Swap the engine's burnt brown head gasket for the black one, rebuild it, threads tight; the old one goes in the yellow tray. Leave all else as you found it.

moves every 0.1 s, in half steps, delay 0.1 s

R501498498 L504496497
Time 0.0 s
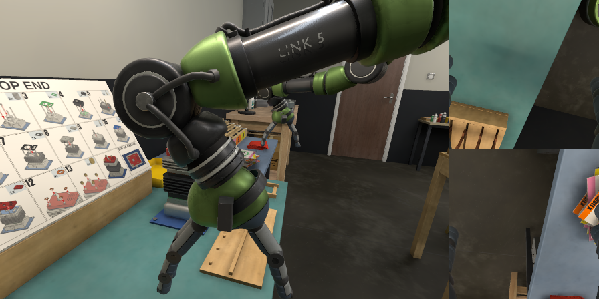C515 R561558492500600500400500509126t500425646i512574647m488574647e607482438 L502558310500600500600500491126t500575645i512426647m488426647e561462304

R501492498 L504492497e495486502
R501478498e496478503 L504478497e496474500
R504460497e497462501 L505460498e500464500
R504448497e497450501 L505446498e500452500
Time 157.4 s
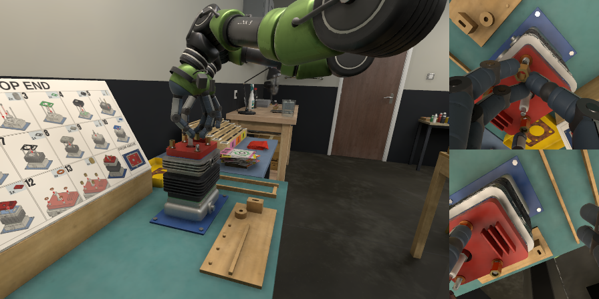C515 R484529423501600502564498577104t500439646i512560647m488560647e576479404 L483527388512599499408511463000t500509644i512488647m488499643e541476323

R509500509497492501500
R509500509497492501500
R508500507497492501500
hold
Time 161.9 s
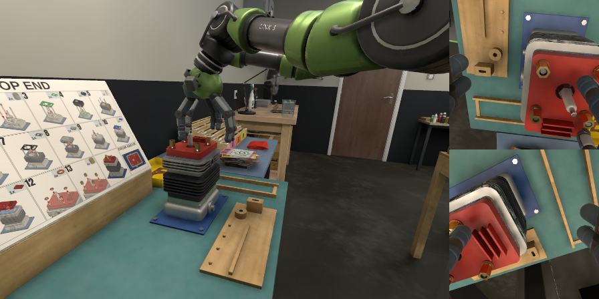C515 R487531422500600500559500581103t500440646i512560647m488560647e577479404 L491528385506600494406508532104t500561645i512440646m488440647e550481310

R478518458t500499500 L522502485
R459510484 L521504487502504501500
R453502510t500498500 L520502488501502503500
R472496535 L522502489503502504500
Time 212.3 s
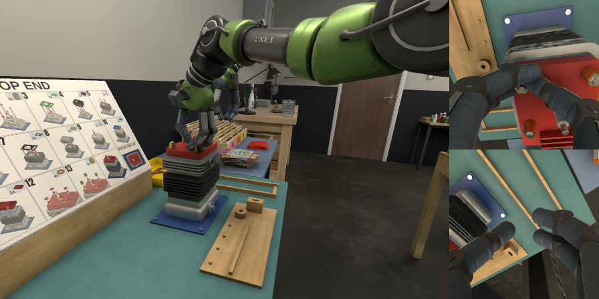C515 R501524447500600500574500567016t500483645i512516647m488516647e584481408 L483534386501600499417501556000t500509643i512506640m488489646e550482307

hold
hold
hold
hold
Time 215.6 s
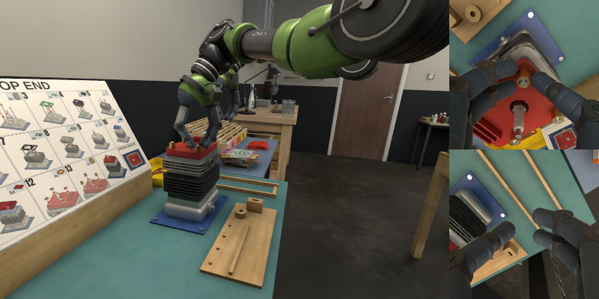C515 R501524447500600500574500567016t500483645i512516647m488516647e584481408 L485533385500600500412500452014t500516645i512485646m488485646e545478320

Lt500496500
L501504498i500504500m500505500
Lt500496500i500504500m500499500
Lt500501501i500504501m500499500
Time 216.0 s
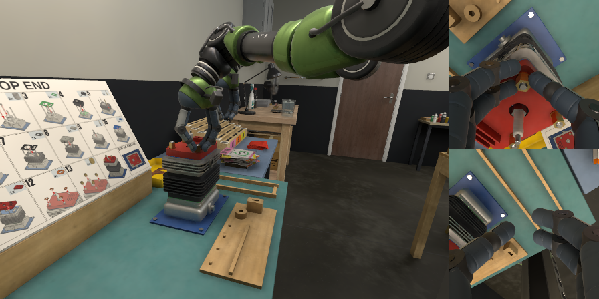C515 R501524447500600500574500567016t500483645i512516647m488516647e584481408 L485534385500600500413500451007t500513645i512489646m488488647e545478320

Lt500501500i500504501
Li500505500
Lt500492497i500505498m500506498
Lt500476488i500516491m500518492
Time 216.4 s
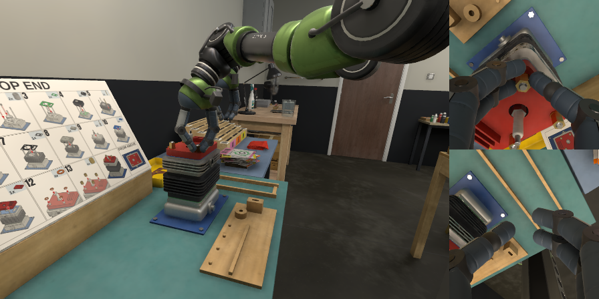C515 R501524447500600500574500567016t500483645i512516647m488516647e584481408 L485534385500600500413500451005t500513645i512494646m488487647e545478320

Lt500466477i500524484m500528485
Lt500466476i500522486m500529483
Lt500466475i500518488m500532481
L504496500500502500500t500467476m500533481
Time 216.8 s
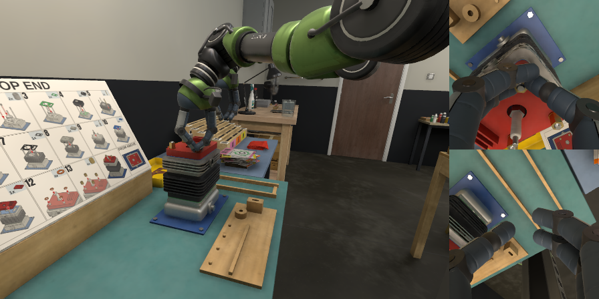C515 R501524446500600500574500567016t500483645i512516647m488516647e584481408 L485534385500600500413500451000t500508643i512505640m488488646e545478319

L504496500500510500500
L503496499500520500500
L503496499500534500500
L503496499500546500500
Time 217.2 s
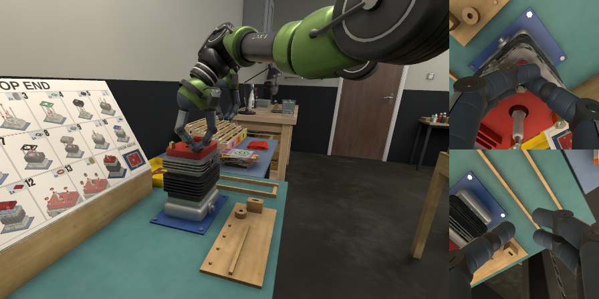C515 R501524446500600500574500567016t500483645i512516647m488516647e584481408 L485534385500600500409500459000t500508643i512506640m488488646e546478318

L503496499500556500500
L503496499500558500500
L503496499500550500500
L503496499502540501500
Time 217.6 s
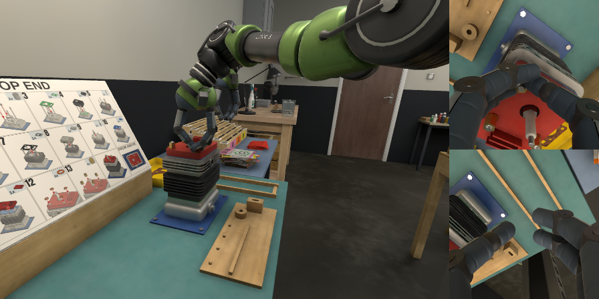C515 R501524446500600500574500567016t500483645i512516647m488516647e584481408 L484534385501600500401501488000t500508643i512506640m488488646e548480314

L503496499501526503500
hold
hold
hold
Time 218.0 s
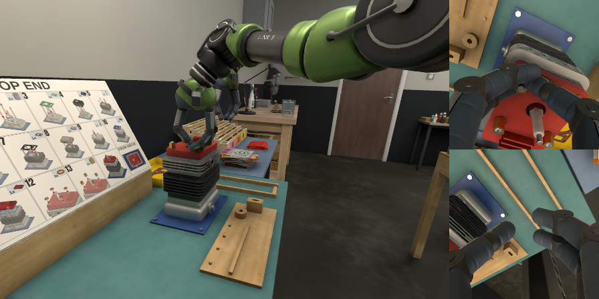C515 R501524447500600500574500567016t500483645i512516647m488516647e584481408 L484534385500600500400500499000t500508643i512506640m488488646e549480312

L505496498500502500500t500467477m500533480
hold
hold
L505496498500508500500
L504496500500518500500
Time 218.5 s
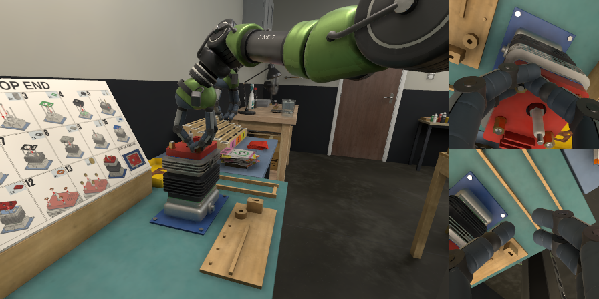C515 R501524447500600500574500567016t500483645i512516647m488516647e584481408 L484534385500600500400500499000t500508643i512506640m488488646e549480312

L503496499500532500500
L503496499500544500500
L503496499500550500500
L503496499500552500500
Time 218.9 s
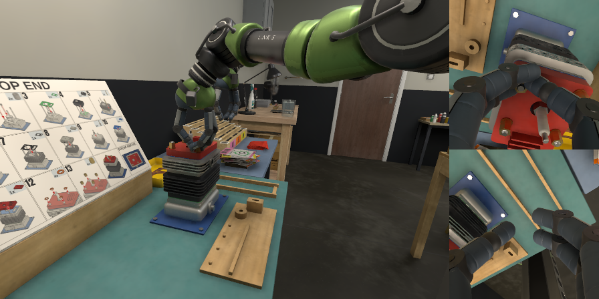C515 R501524447500600500574500567016t500483645i512516647m488516647e584481408 L484534385501600500401501517000t500508643i512506640m488488646e550481310

L503496499502546501500
L503496499502538501500
hold
hold
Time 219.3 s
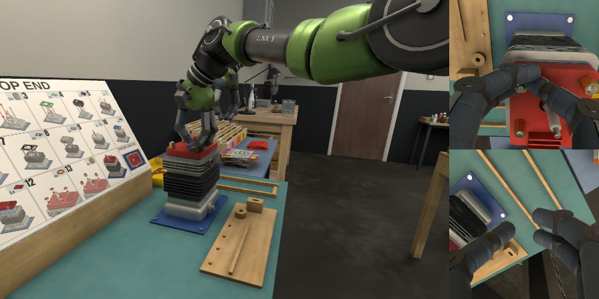C515 R501524447500600500574500567016t500483645i512516647m488516647e584481408 L484534386501600500408501540000t500508643i512506640m488488646e550482308

Lt500468478i500515490m500534480
hold
hold
Rt500501500i500499500 L504496497499516502500
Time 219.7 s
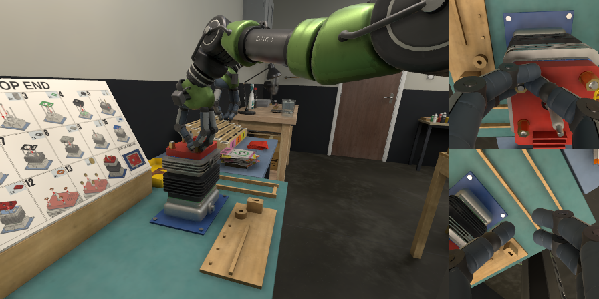C515 R501524447500600500574500567016t500483645i512516647m488516647e584481408 L484534386501600500409500543000t500508643i512506640m488488646e550482308

L504496497499530502500
L503496499500540500500
L503496499502540501500t500475484i500512492m500527485
L504496497502524501500t500491496i500504498m500510496
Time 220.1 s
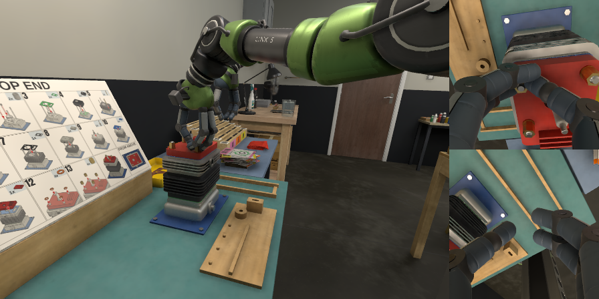C515 R501524447500600500574500567015t500484645i512515647m488516647e584481408 L483534386501600500417501555000t500508643i512506640m488488646e550482307

R499498493501498498500 L504496497502506501500t500501500i500499500m500499500
R483500472499488490500 L505494498500494500500t500502500i500498500m500499500
R464504446496476479500 L504494500500490500500t500502500i500497500m500498500
R443508418493466471500 L503492502500490500500i500497500m500498500
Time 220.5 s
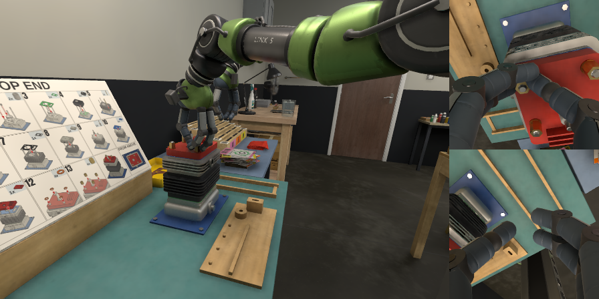C515 R500524444503600499572498570015t500484645i512515647m488516647e580480409 L484534385500600500419500559000t500512644i512504641m488486647e551482306

R427510397495462468500 L502490501500490500500t500500499
R419510382496460466500 L503482499500490500500m500501500
R420508377498460467500 L502476492500490500500
R422508381500462468500 L498474471500488500500i500491502
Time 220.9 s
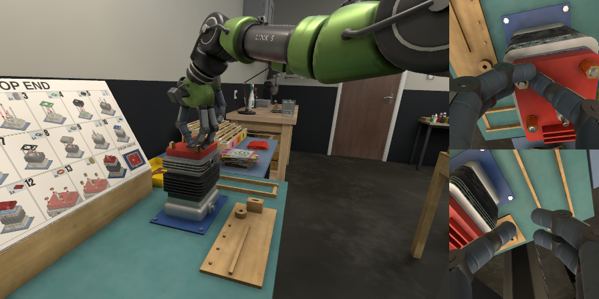C515 R488526428522598499554489583015t500484645i512515647m488516647e563473409 L484532386500600500416500554003t500513644i512502641m488485647e550482307

R429508389502462467500 L489474446500484500500t500502501i500488504m500500499
R438508406504462468500 L481472416500480500500t500503502i500487505m500499500
R452504425504464468500 L474468394500478500500i500491504m500499500
R473502450503474479500 L471464379500476500500t500502501i500494502
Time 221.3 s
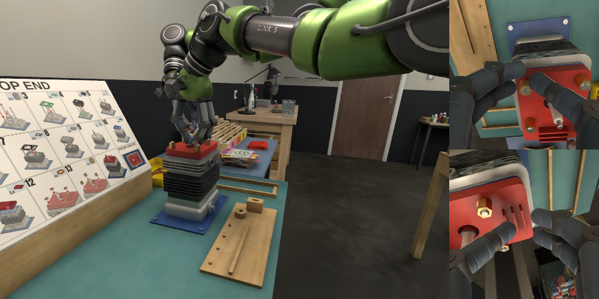C515 R477528411540592507531479593015t500484645i512515647m488516647e542460405 L481528377500600500411500546010t500515645i512490645m488485646e553483302

R490498474 L471464376500476500500
L475466385500476500500
R503498499500498500500 L479470399497476501500
L484474418497478501500
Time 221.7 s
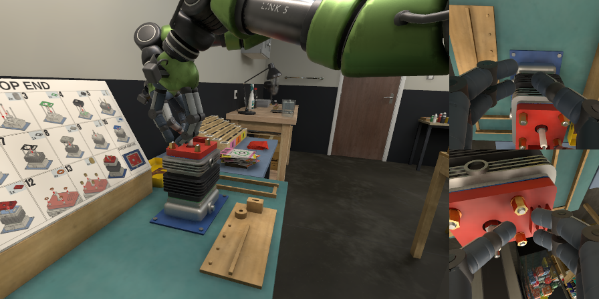C515 R474528407545588512522476595015t500484645i512515647m488516647e536455404 L476522357501600501406500533014t500516645i512486646m488485646e558484295

L486482435497478501500
L491488458
R503498499
L500496491500496500500
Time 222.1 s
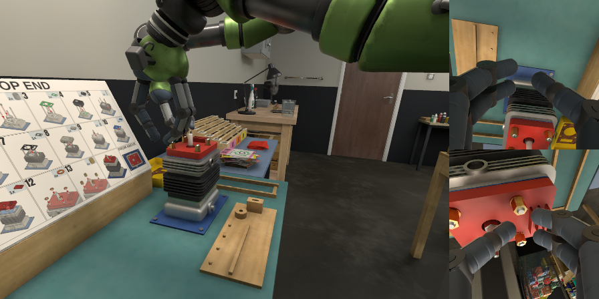C515 R474528407545588512521476595015t500484645i512515647m488516647e536454404 L474519347500600500403500523014t500516645i512485646m488485646e559484293

hold
L503498499
hold
hold
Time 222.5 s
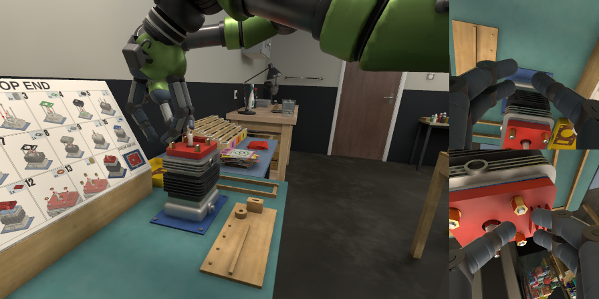C515 R474528407545588512521476595015t500484645i512515647m488516647e536454404 L474519346500600500402500522014t500516645i512485646m488485646e559484293

hold
R503498502 L503500504
hold
hold
hold
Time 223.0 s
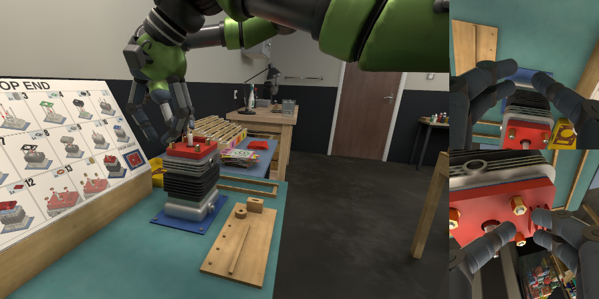C515 R474528407545588512521476595015t500484645i512515647m488516647e536455404 L474519347500600500402500522014t500516645i512485646m488485646e559484293

R504498500
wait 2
R503508499500498500500
R503518499500494500500
R504522500
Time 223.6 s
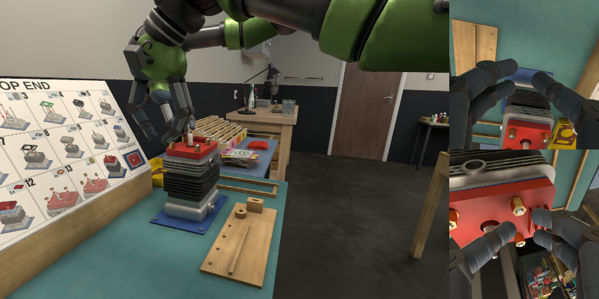C515 R474530407545588512520476595015t500484645i512515647m488516647e535454404 L474519347500600500402500522014t500516645i512485646m488485646e559484293

R504520500
R504516500
R503510499t500504500i500496500m500496500
R503506499t500505500i500495500m500495500
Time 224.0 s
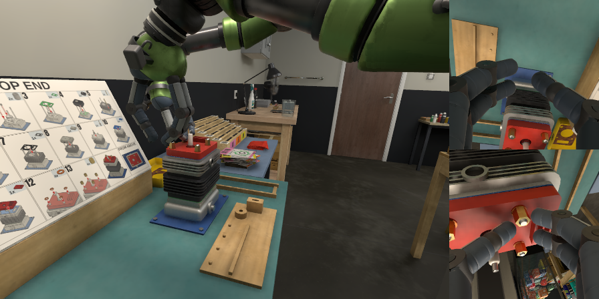C515 R474533407545588513519476595013t500484645i512514647m488515647e534452404 L474519347500600500402500522014t500516645i512485646m488485646e559484293

Rt500505500i500495500m500495500
Rt500505500i500499500m500495500
Rt500499500m500495500
Rm500495500
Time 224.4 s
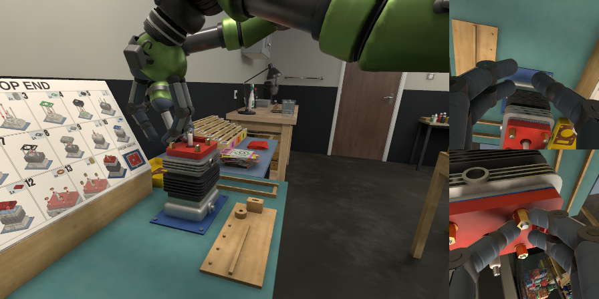C515 R474533407545588513519476595006t500488646i512513647m488509647e534452404 L474519347500600500402500522014t500516645i512485646m488485646e559484293

Rt500508497i500493498m500495498
Rt500524488i500481492m500485492
Rt500526485i500479490m500483490
R503498502t500521489i500481492m500490495
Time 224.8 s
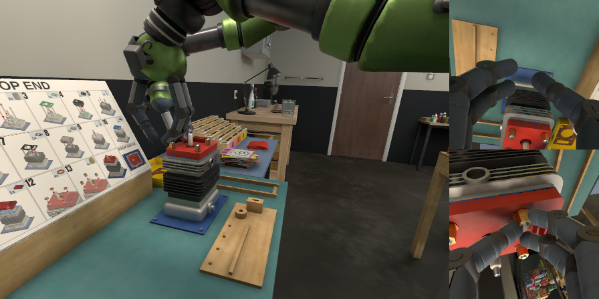C515 R474533407545588513519476595000t500491644i512512647m488498642e534452404 L474519347500600500402500522014t500516645i512485646m488485646e559484293

R503498502500502500500t500523487i500478489m500492495
R503498504500508500500t500526485i500474487m500489494
R503498504500518500500t500529481i500471484m500486491
R503498504500530500500t500532478i500468482m500484490
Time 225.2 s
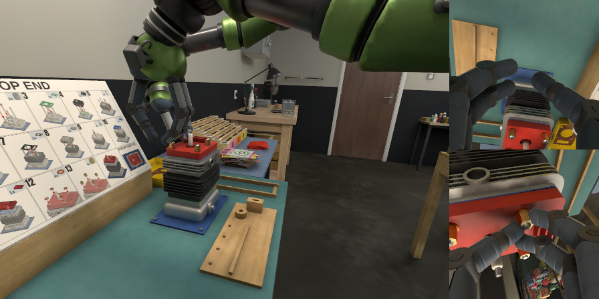C515 R474534407546588512522476595000t500492644i512512647m488496641e534452405 L474519347500600500402500522014t500516645i512485646m488485646e559484293

R503496504499542502500t500535474i500466480m500483488
R502496505501556503500
R502496505499566506500
R502496505500572509500t500534475i500466479
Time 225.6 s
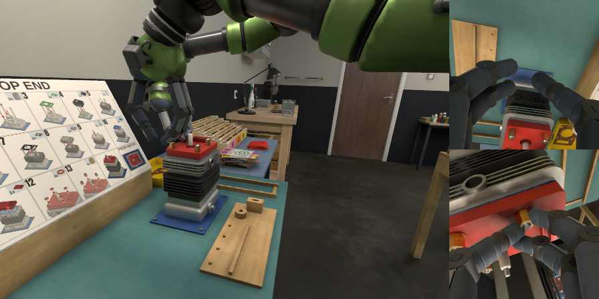C515 R474534407546589499547476585000t500492644i512512647m488495640e539457406 L473519347500600501402500522014t500516645i512485646m488485646e559484293

R503496506502572513500
R504496505502568513500
R504496505503560511500
R504496505502548505500
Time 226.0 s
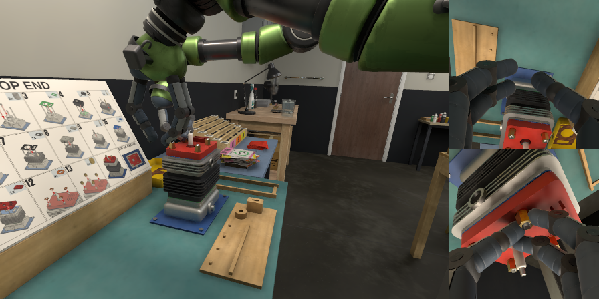C515 R474534407537591484577479560000t500492644i512512646m488495640e550466406 L474519347500600500402500522014t500516645i512485646m488485646e559484293

R504496505501536503500
R504496505501524503500
hold
R505496503
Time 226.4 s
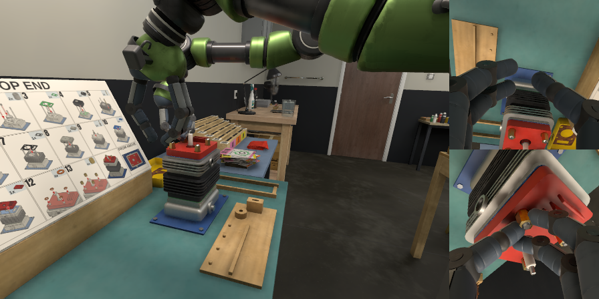C515 R473534407533592479586480547000t500492644i512512646m488495640e554469406 L473519347500600500402500522014t500516645i512485646m488485646e559484293

hold
hold
R504498500500500500500
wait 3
Rt500530480i500470483m500487491
R503496502t500514493i500486494m500494496
R505496503t500499500i500500501m500501500
Rt500498500i500501500m500502500
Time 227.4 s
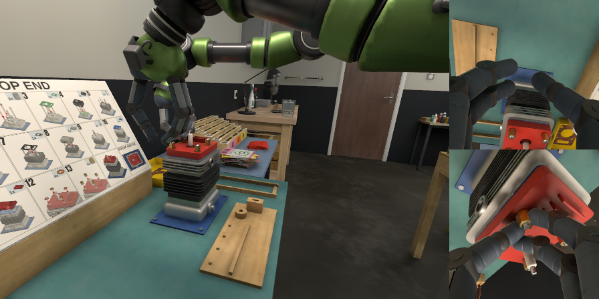C515 R473534407533592479586480547000t500491644i512512647m488495641e554469406 L474519347500600500402500522014t500516645i512485646m488485646e559484293

Rt500497500i500503500m500503500
R503498502t500497499i500505500m500504500
hold
Rt500500499i500506500m500502500
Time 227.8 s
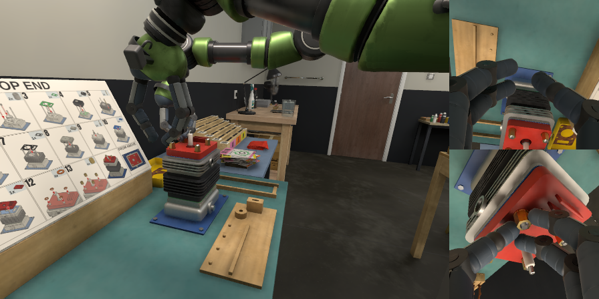C515 R474533407533592479586480547002t500486644i512513646m488499641e554469406 L474519347500600500402500522014t500516645i512485646m488485646e559484294

Ri500506501
R503496499500494500500t500501500i500507501
R504496500500484500500i500507502
R504492500500480500500i500508502
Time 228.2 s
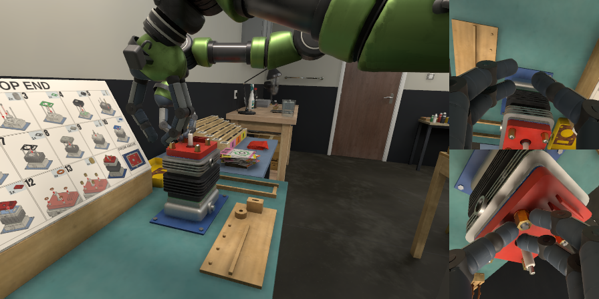C515 R473533407533592480585480549004t500486644i512515645m488500641e554469406 L474519347500600500402500522014t500516645i512485646m488485646e559484293

R504490500498482499500
R503484499498486499500i500507502
R503478499499488497500
R503476499498466495500i500503502
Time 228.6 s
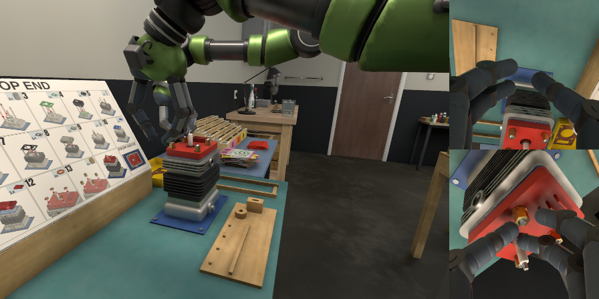C515 R474531407536592482580480557007t500486644i512521647m488500641e552467406 L474519347500600500402500522014t500516645i512485646m488485646e559484294

R502476497497434489500t500499501i500495500m500509503
R502482497496408486500t500498501i500494499m500512505
R501488494498396487500t500498501i500494499m500512505
R503494495499392493500m500508503
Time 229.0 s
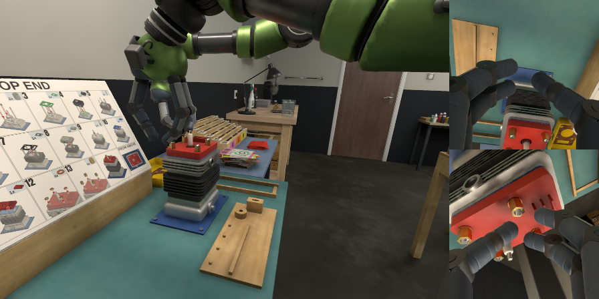C515 R474528408546589499547477585011t500485645i512517647m488510645e541459406 L474519347500600500402500522014t500516645i512485646m488485646e559484294

R506496494500394496500t500499501
R506496497499418497500m500503501
hold
hold
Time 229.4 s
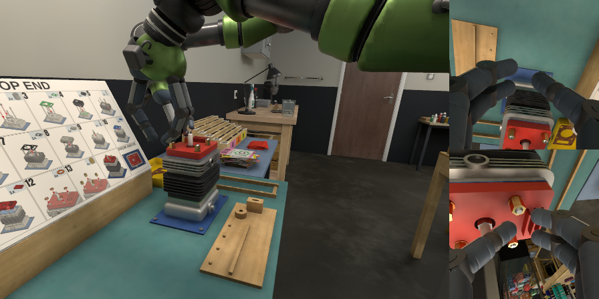C515 R474528407542588521500476597014t500484646i512515647m488514646e535453402 L474519347500600500402500522014t500516645i512485646m488485646e559484293

hold
hold
hold
R503508499499490502500
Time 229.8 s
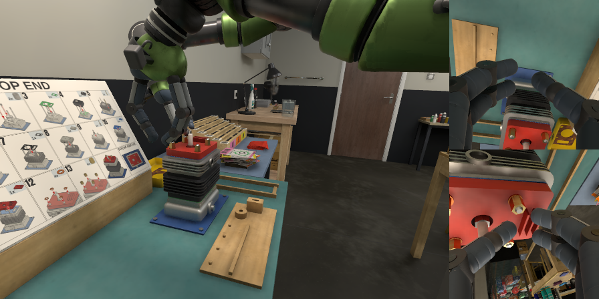C515 R474528408542588522498477597014t500484646i512515647m488515647e534453402 L474519347500600500402500522014t500516645i512485646m488485646e559484294

R503518499501482503500
R503522499
R504520500
R503516499500496500500
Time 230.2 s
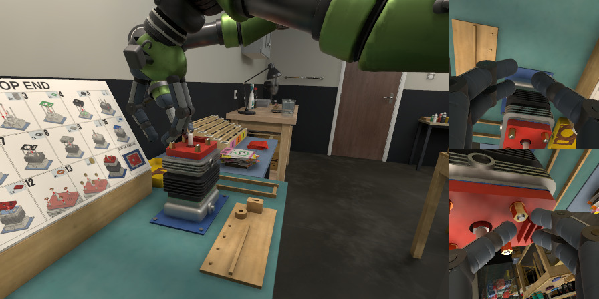C515 R474531408539588526491476597014t500484646i512515647m488515647e533452401 L474519347500600500402500522014t500516645i512485646m488485646e559484293

R503512499t500505500i500495500m500496500
Rt500506500m500495500
Rt500506500i500494500m500495500
Rt500500499i500499500m500495500
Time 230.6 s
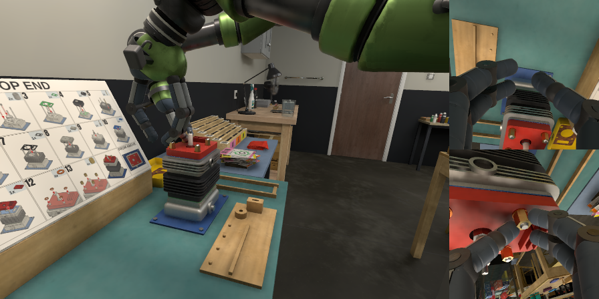C515 R474533408539588526490476597007t500487646i512512647m488511647e532450401 L474519347500600500402500522014t500516645i512485646m488485646e559484293

Rm500495500
R503500502t500500499m500495500
Rt500510496i500491496m500495497
Rt500525487i500479490m500484491
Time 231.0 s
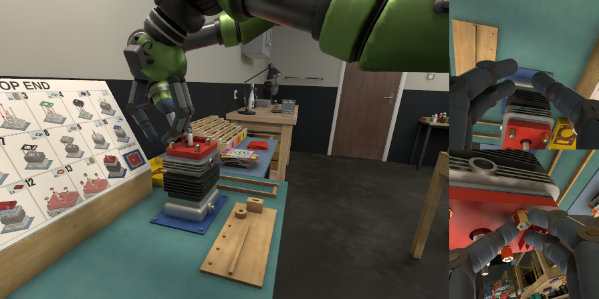C515 R474533408539588526490476597004t500487645i512511647m488505646e531450401 L474519347500600500402500522014t500516645i512485646m488485646e559484293

Rt500535477i500471484m500477485
Rt500537474i500468482m500478486
Rt500536474i500466480
Rt500535475m500485490
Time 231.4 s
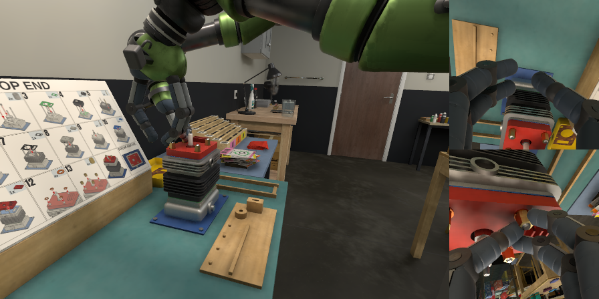C515 R474534407539588526490476597000t500491644i512511647m488494640e532450401 L474519347500600501402500522014t500516645i512485646m488485646e559484293

R503496504499502502500
R503496504499510502500
R501496503500524500500
R500496504500542500500
R500496504500556500500
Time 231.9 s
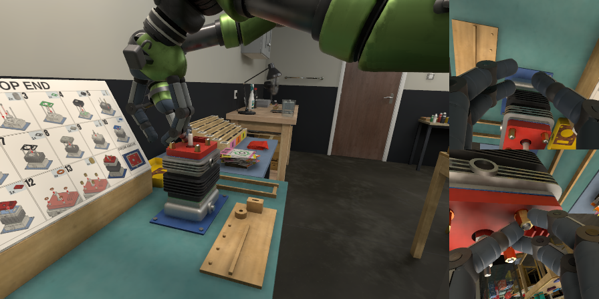C515 R474534407541588523497476597000t500491644i512511647m488494640e532450402 L474519347500600500402500522014t500516645i512485646m488485646e559484294

R500496504499566502500
R500496504499568502500
R500496504499560502500
R500496504500548500500
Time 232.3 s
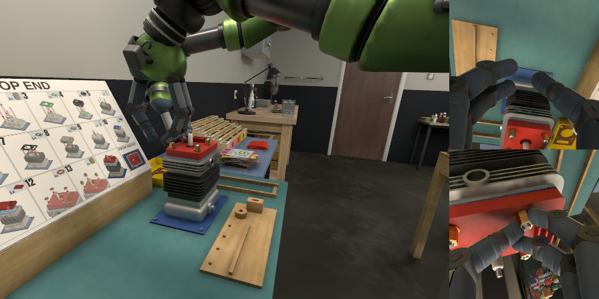C515 R474534407546588508530476592000t500491644i512511647m488494640e536454405 L473519347500600500402500522014t500516645i512485646m488485646e559484293

R503496504500530500500
R503496504
hold
Rt500534476i500465479
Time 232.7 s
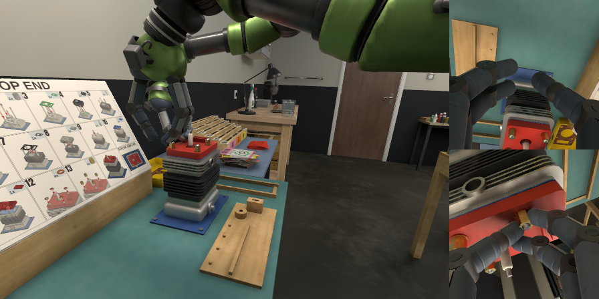C515 R474534407547588500545476586000t500491644i512511647m488494640e538456406 L473519347500600500402500522014t500516645i512485646m488485646e559484293

hold
hold
R503496504499510502500
R503496504499520502500
R503496504500532504500
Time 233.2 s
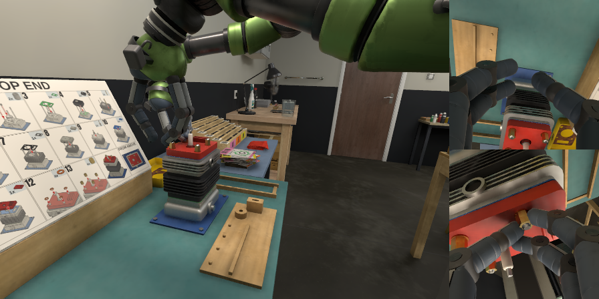C515 R474534407546589499547476585000t500491644i512511647m488494640e539457406 L473519347500600500402500522014t500516645i512485646m488485646e559484293

R503494504499540506500
R503496504500538509500
R503496504501534507500
R503496504
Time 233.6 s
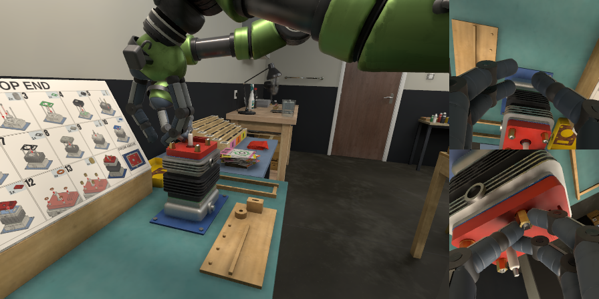C515 R474534407543590491563478575000t500491644i512511646m488494640e545462407 L473519347500600500402500522014t500516645i512485646m488485646e559484293

hold
hold
R503496504499504502500
hold
